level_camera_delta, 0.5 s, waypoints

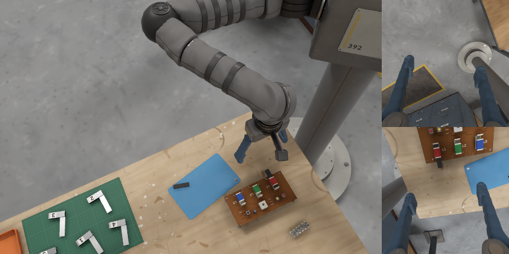R 131 930 394, 0 100 0, -91 0 -41, 124. L 870 778 216, 0 100 0, -95 0 30, 124. Camera 1925, -6 89 44, 100 7 0

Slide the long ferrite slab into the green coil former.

R507550484500500501420 L500500500
